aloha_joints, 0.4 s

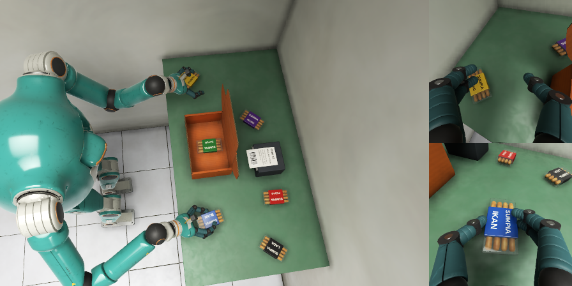R joints 13 41 -7 120 23 -53 102, 519 -282 825, 81 17 -56, 28 -95 13, 46, tips 0 -32 145, 12 26 146, -12 36 147. L joints 38 7 -4 121 -23 -101 110, 543 263 915, 67 35 -66, 36 -92 -13, 80, tips 0 49 145, 12 -48 147, -12 -48 147. Torso joints 453. Base. Camera 450 -438 2116, 10 33 -94, 99 -16 5
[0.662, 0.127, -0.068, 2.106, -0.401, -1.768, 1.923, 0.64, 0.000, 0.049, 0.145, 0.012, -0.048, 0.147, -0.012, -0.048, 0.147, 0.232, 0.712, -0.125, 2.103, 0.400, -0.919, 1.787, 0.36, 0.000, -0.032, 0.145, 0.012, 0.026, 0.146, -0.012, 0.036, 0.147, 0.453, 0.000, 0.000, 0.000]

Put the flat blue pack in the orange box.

[0.664, 0.128, -0.067, 2.109, -0.401, -1.771, 1.922, 0.64, 0.000, 0.049, 0.145, 0.012, -0.049, 0.147, -0.012, -0.048, 0.147, 0.239, 0.756, -0.099, 2.179, 0.430, -0.987, 1.825, 0.24, 0.000, -0.024, 0.144, 0.012, 0.024, 0.146, -0.012, 0.024, 0.145, 0.452, 0.000, 0.000, 0.000]
